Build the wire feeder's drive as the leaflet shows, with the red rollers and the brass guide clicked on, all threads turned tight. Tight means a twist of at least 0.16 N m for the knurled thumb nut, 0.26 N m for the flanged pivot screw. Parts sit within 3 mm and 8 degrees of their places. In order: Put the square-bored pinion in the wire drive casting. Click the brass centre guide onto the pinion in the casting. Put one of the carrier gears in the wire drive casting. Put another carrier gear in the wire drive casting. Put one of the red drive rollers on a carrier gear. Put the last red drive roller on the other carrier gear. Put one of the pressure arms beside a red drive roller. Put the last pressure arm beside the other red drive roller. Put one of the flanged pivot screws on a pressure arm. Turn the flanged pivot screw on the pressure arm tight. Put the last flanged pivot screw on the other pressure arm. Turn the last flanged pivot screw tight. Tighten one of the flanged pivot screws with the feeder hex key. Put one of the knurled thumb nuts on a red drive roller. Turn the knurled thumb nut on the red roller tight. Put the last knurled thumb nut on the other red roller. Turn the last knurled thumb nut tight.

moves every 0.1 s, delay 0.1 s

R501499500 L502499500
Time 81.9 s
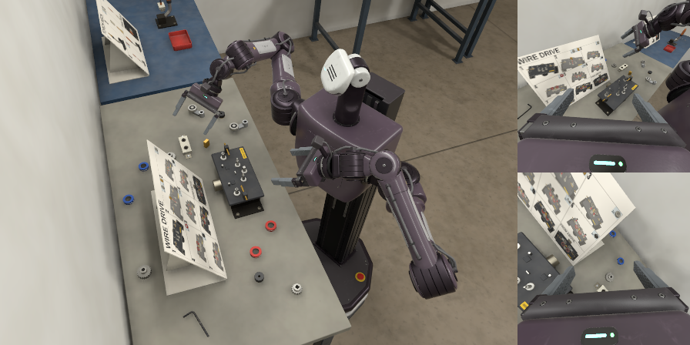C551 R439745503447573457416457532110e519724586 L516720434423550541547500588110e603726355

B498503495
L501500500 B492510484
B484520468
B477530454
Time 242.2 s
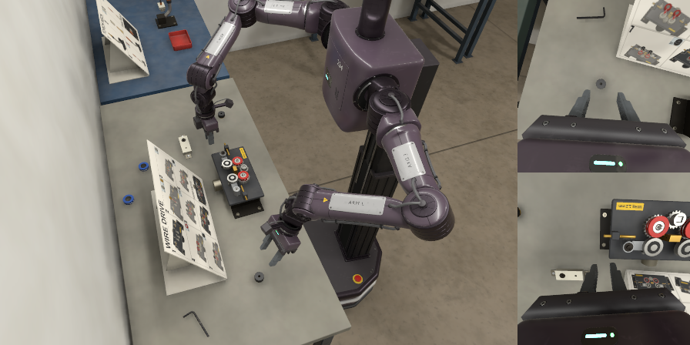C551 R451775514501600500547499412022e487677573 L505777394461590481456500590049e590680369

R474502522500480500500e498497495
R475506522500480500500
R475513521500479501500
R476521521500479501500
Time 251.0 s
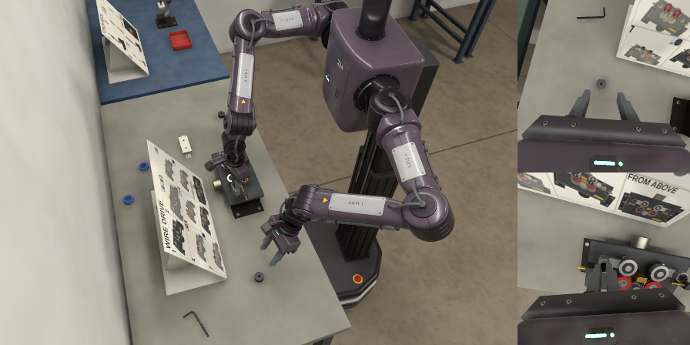C551 R479779462500600500443500582009e491667524 L506777394461590481456500590049e589680369

R501503502e500506499
R501502501e501504497
Re501503497
hold
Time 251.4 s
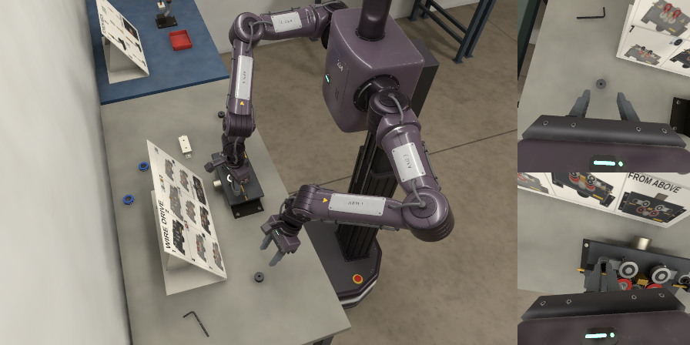C551 R479780462500600500443500582009e491670525 L505777394461590481456500590049e589680369

R501500502
hold
hold
hold
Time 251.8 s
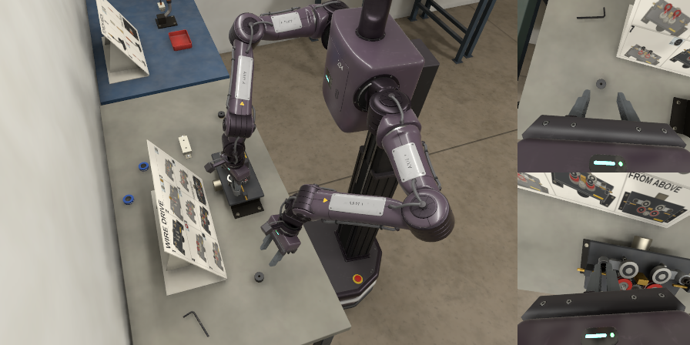C551 R479780462500600500443500582009e491670525 L505777394461590481456500590049e589680369

R501500501
R501502501
hold
hold
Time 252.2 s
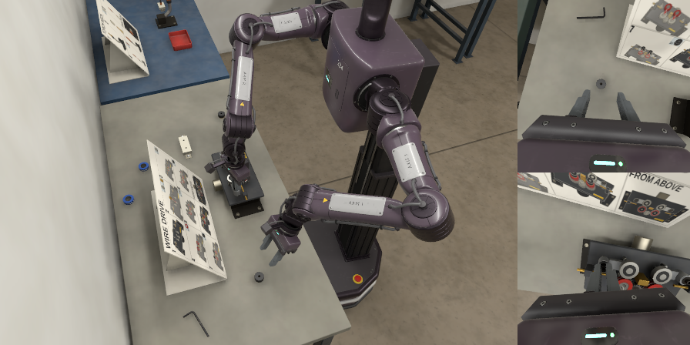C551 R480781462500600500443500582009e491670525 L505777394461590481456500590049e589680369

R501500502500523500500
R501500501500546500500
R501500501500553500500
R501500501500554500500
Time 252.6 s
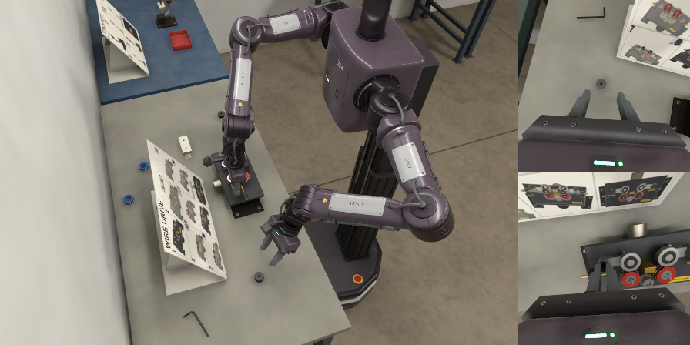C551 R480781462500600500484500599009e490674526 L505777394461590481456500590049e589680369

R501500501500554500500
R501500501500554500500e500516503
R501500501500554500500
R501500501500554500500e501510500
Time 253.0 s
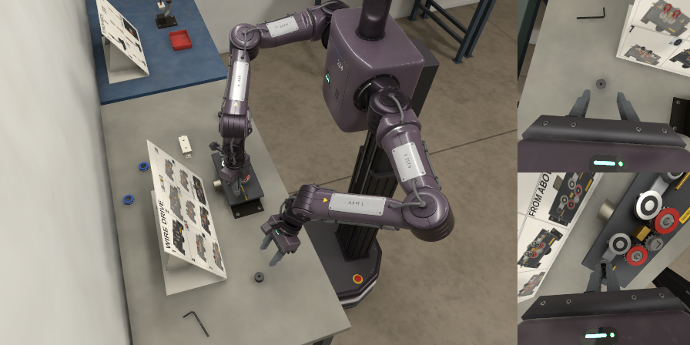C551 R480781462500600500562500578009e489681529 L505777394461590481456500590049e589680369

R501499501499554500500e500505499
R500499501499554500500e500501497
R500499501500554500500e501500496
R501499501500553501500e501501497
